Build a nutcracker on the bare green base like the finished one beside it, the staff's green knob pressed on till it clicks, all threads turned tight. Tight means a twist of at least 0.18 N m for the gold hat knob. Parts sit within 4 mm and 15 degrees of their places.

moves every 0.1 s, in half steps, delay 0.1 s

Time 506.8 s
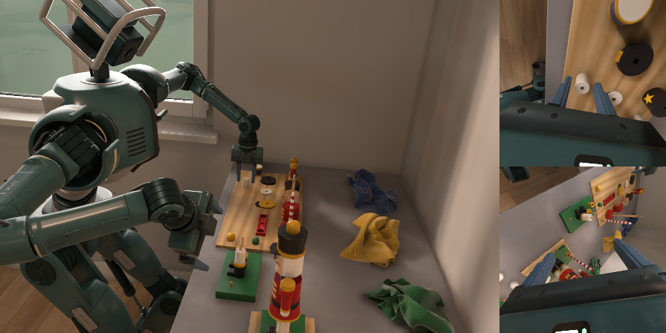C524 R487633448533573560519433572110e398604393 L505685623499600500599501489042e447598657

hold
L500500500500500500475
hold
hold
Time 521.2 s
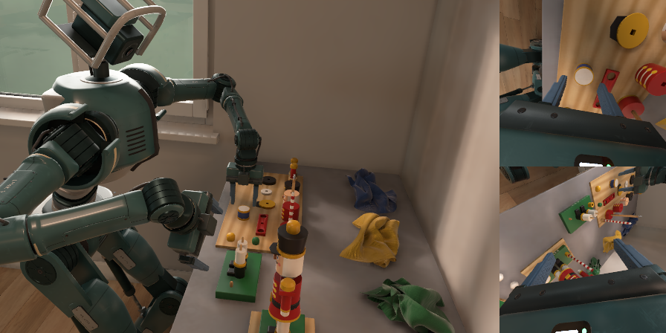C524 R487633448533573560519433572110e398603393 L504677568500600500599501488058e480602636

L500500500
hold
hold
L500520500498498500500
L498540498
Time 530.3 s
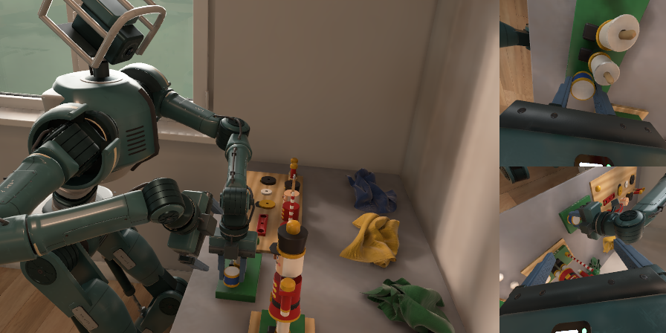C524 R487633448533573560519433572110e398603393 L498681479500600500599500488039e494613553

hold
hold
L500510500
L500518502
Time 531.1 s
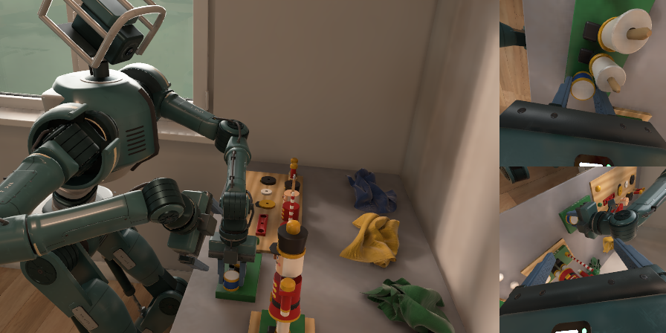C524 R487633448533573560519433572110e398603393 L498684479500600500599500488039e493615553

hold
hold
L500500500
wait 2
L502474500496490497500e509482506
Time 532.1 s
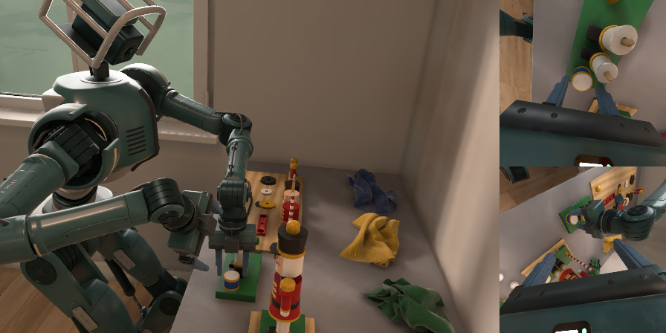C524 R487633448533573560519433572110e398603393 L499673479505600494600495503051e497608558

L515424515488468489479
L524430525486468489500
L532440537485468491500
L539462549487468491500e514480564
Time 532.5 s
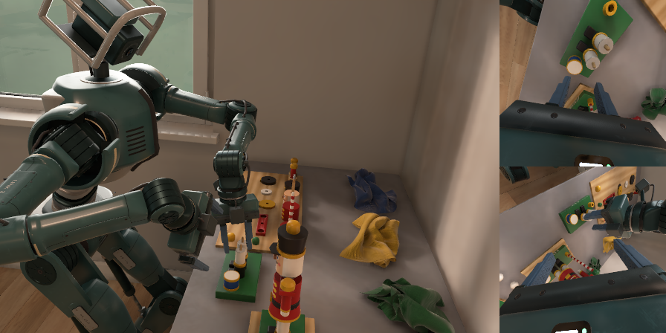C524 R487633448533573560519433571110e398603393 L503658484516598487595489528036e500601567

L544484558487466491500e511484567
L545504562488468489500e507500569
L547516562488468489500
L543522563488468489500
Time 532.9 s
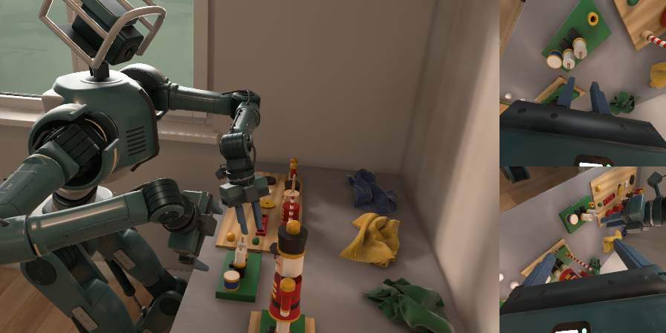C524 R487633448533573560519433571110e398603393 L511654494525595483586486548030e502600579

L538524567488468489500
L534524568488468489500
L531524569486468489500
L525526572485466491500
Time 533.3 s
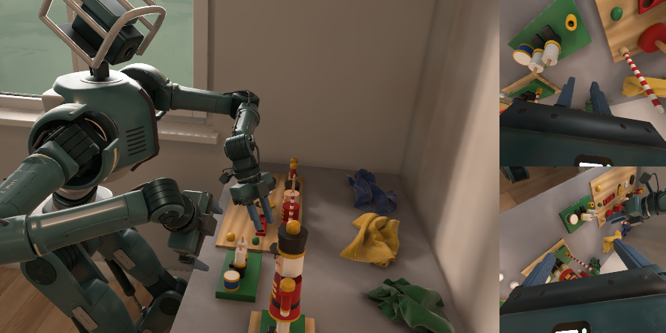C524 R487633448533573560519433571110e398603393 L519659508537591481571485569030e501604593

L518526573487466491500e481518566
L514524574488468489500e477516563
L510524575488468489500e473520564
L507528577488468489500e470524561
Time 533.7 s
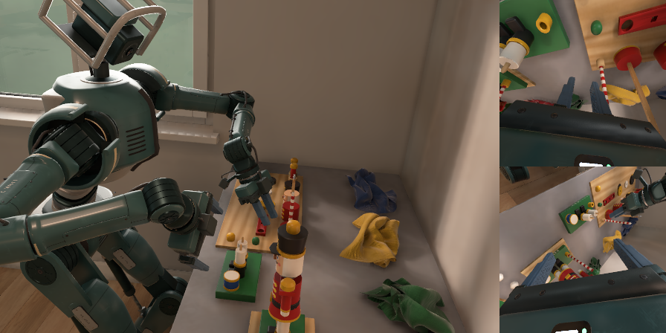C524 R487633448533573560519433571110e398603393 L523664524548586483551489585030e496608608

L510530573488468489500e468522557
L517530571488468489500
L521534567488468489500
L524534556487472491500
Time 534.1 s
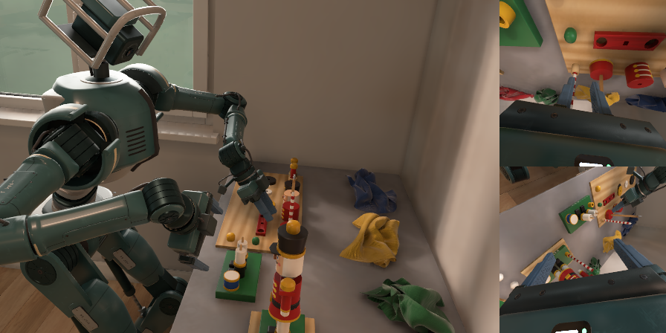C524 R487633448533573560519433571110e398603393 L526671541559580488526495596030e488615623

L525530540491476492500
L519518520495486495500
hold
hold
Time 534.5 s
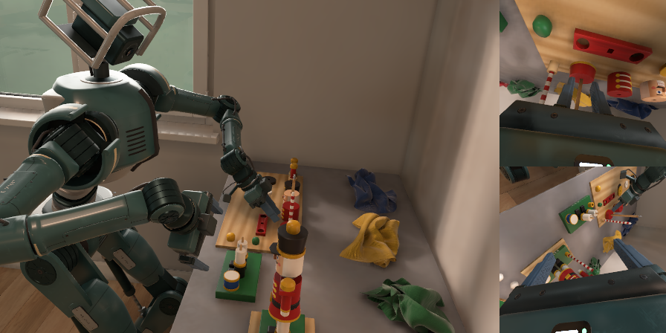C524 R487633448533573560519433572110e398603393 L530677548564577492512500599030e485618625

hold
hold
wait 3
L522506494
L544512492
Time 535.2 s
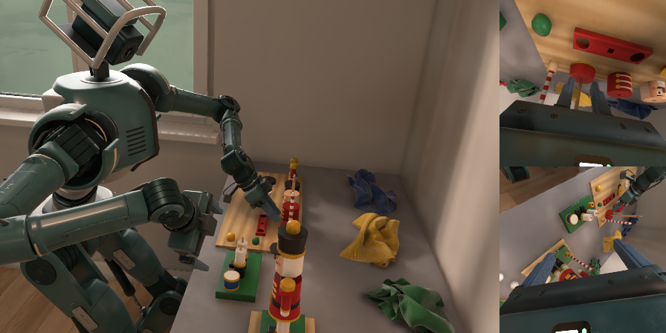C524 R487633448533573560519433572110e398603393 L532677548564576492512500599030e485618625

L551514492e514496480
L542512494
L523506496
L506504499
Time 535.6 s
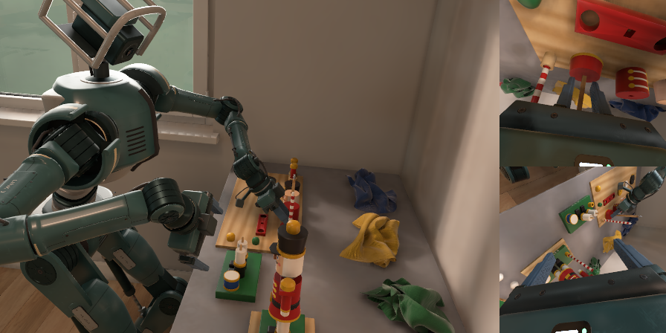C524 R487633448533573560519433572110e398603393 L540679547564577492512500599030e487618621

hold
L500500500500500500470
hold
hold
hold
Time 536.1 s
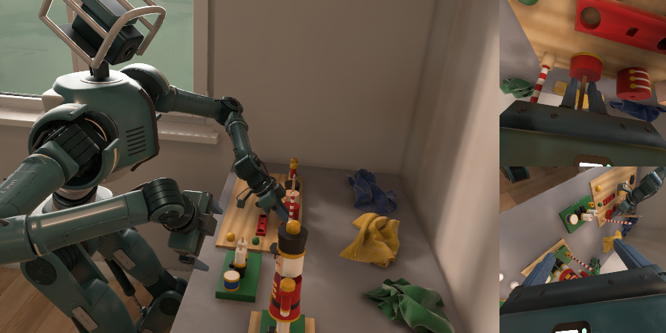C524 R487633448533573560519433572110e398603393 L540680547564577492512500599011e487618621

hold
hold
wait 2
L491474496
L478450489
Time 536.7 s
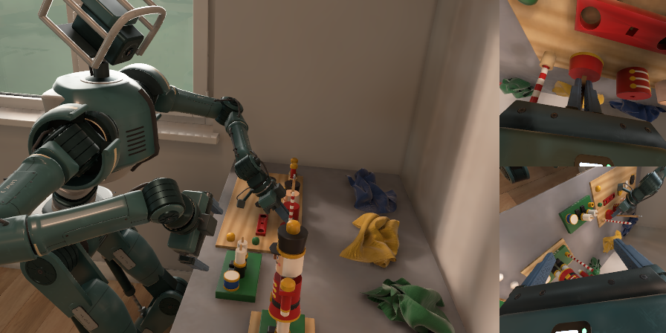C524 R487633448533573560519433572110e398603393 L540680547564577492512500599007e487618621

L451440478
L425444467
L410452460e518494471
L407458455e523498458
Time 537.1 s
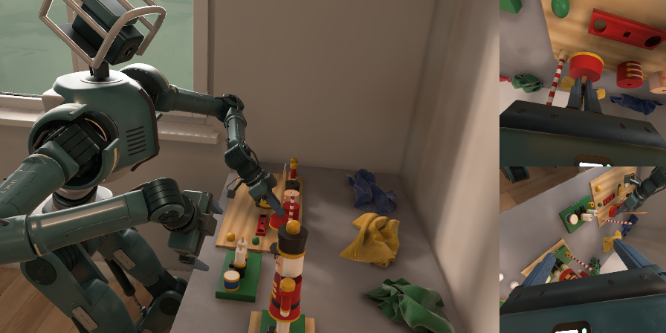C524 R487633448533573560519433572110e398603393 L528667541564576492512500599007e490615619

L410462450e526506442
L415460443e529508424
L434454430e533504407
L459448419e531496396
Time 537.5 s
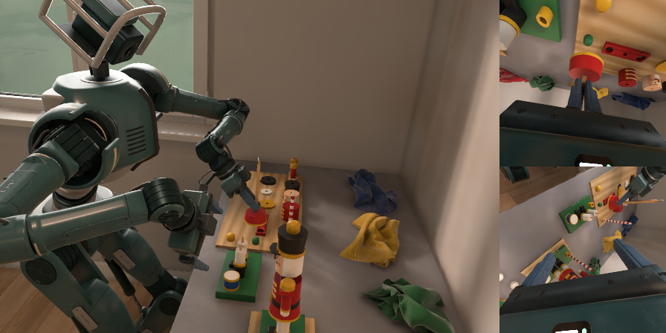C524 R487633448533573560519433572110e398603393 L512660532564576492512500599007e494616609

L489448410e524486397
L511454404e519474402
L508470400e514460399
L493488399e504468397
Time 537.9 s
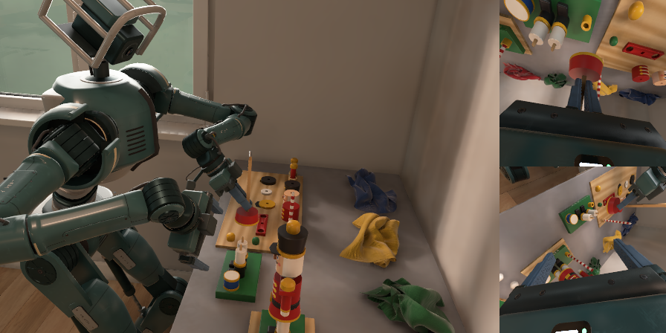C524 R487633448533573560519433572110e398603393 L508649513564577493512500599007e500613587

L482504417e494492415
L477512442e491506441
L483510472
L494504491
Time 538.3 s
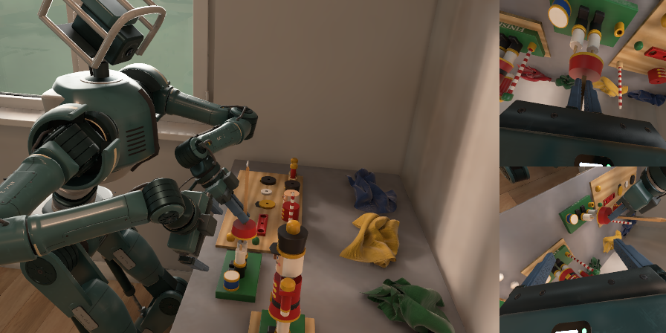C524 R487633448533573560519433572110e398603393 L504649495564576492512500599007e499610567

hold
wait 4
L500500502
hold
hold
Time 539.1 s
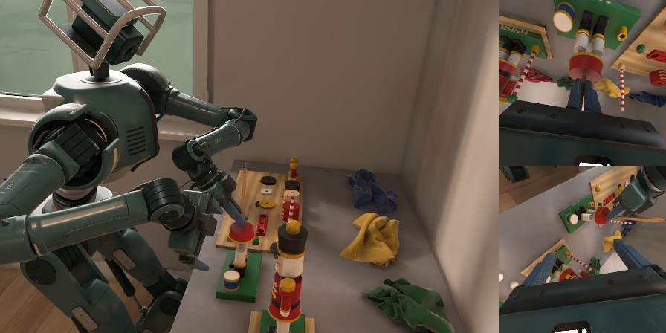C524 R487633448533573560519433572110e398603393 L504649495564576492512500599007e499610568

hold
L502506500
L502514500
L502516500500502500500
L502516500
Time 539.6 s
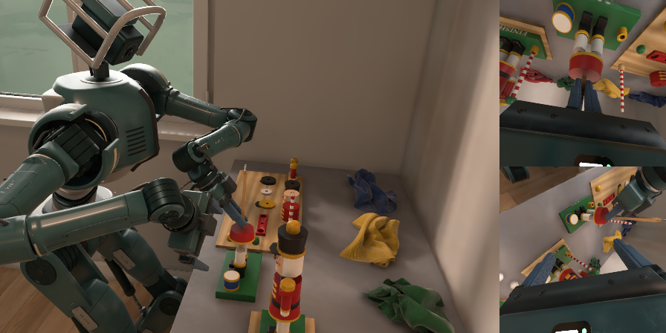C524 R487633448533573560519433572110e398603393 L504651495564576492512500599007e499611568

L500516500
L500516500
L500518500
L500518500
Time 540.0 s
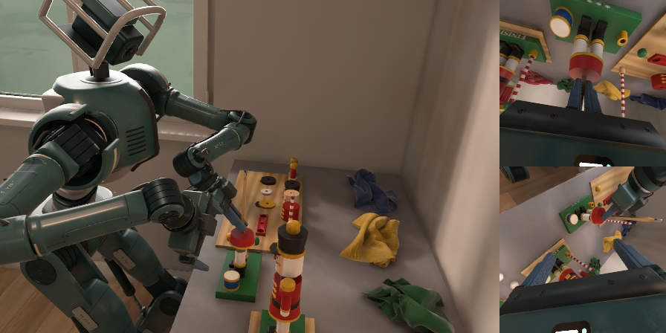C524 R487633448533573560519433572110e398603393 L505655495564576492513500599007e498613569

L500512500
hold
hold
L500502500500500500515
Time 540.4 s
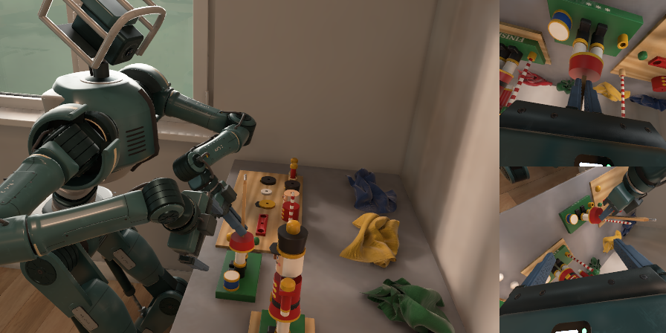C524 R487633448533573560519433572110e398603393 L505657495564576492513500599007e498614569

hold
L500502500
hold
hold
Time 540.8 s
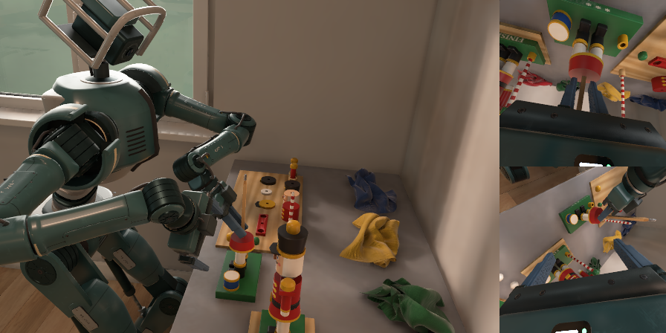C524 R487633448533573560519433572110e398603393 L505657495564576492513500599022e498614568

hold
L476494508
L450488517e502482490
L440486535e508464500
L446488555e514446513
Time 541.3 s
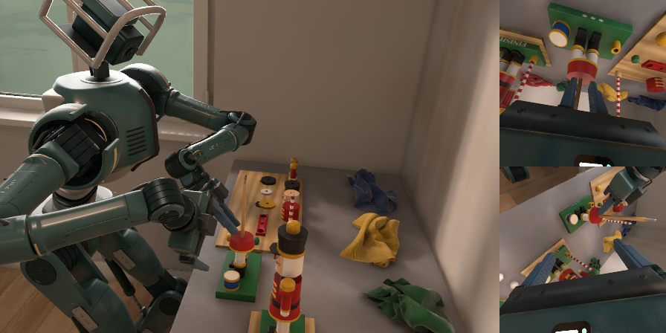C524 R487633448533573560519433572110e398603393 L498655497564576491513500599022e498613568

L468496579e517438540
L491502596502498500540e518428565
L514508603502498502540e511444590
L529510601502500502540e501468608
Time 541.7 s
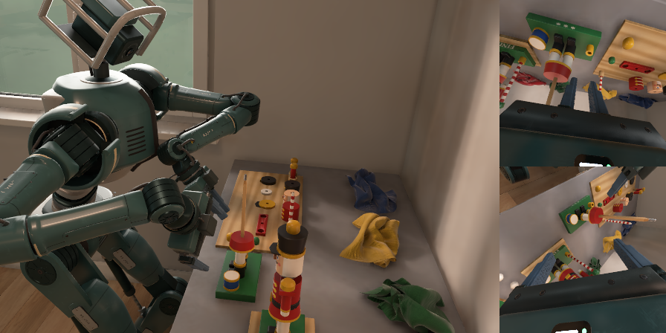C524 R487633448533573560519433571110e398603393 L492655514564576492513500599026e501600575

L537514601500500500540e492482623
L542514598500500500535e482484625
L542514596e469484628
L542516596e455488624
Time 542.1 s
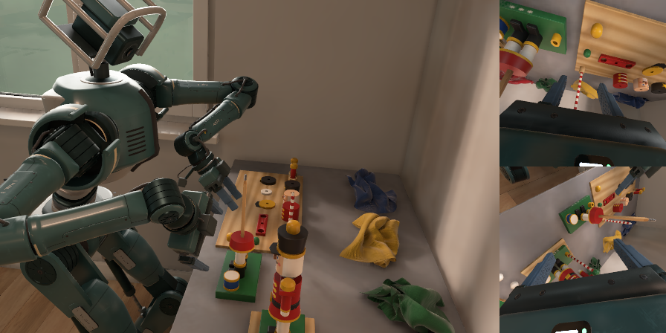C524 R487633448533573560519433571110e398603393 L500657536564577492513500599062e500595601

L540518598e443490625
L540516599e430488619
L536514599
L533516600
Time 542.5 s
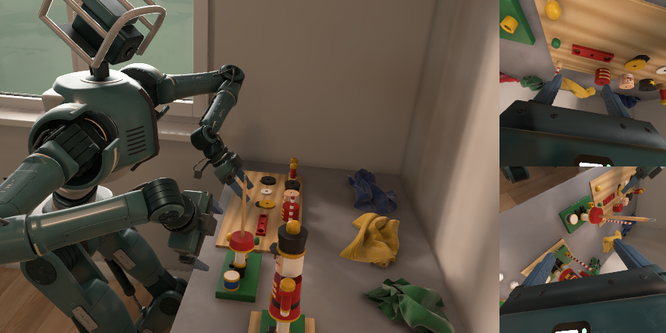C524 R487633448533573560519433571110e398603393 L509661556564577492513500599075e488592627

L531516602e393516599
L529516601500498500500e389520586
L525516603e385520569
L522516604
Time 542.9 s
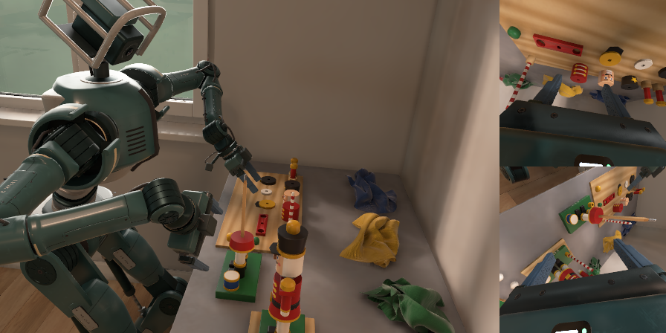C524 R487633448533573560519433571110e398603393 L515665580563577492513500599075e460595652

L520516606
L518516605
L516516603
L516518603
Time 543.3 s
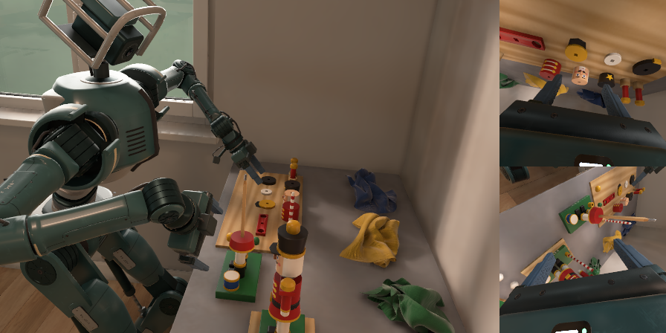C524 R487633448533573560519433571110e398603393 L519668603563577492513500599075e438597659

L516522603
L517526601
L518530597
L516536593
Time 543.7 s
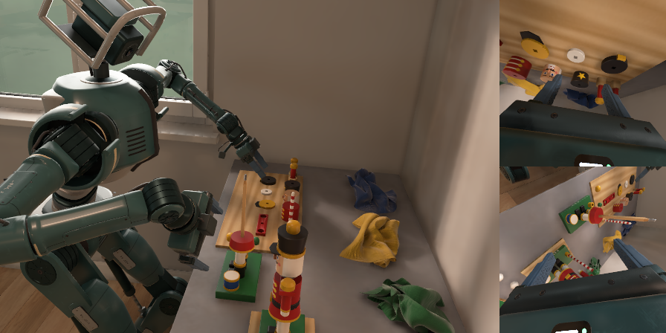C524 R487633448533573560519433572110e398603393 L522673622563577492512500599075e430597660

L514536572
L513532547
L508520522
L502508509
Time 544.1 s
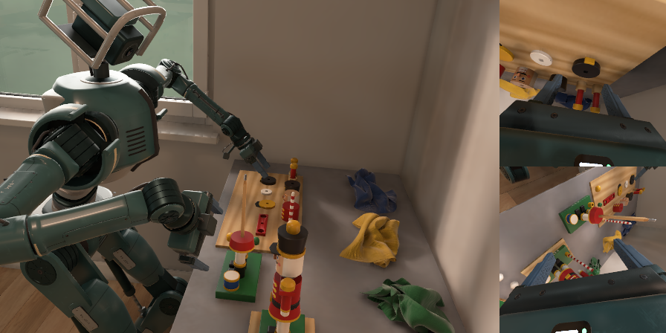C524 R487633448533573560519433572110e398603393 L525680635564577492513500599075e430597660

hold
hold
hold
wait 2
L505516497
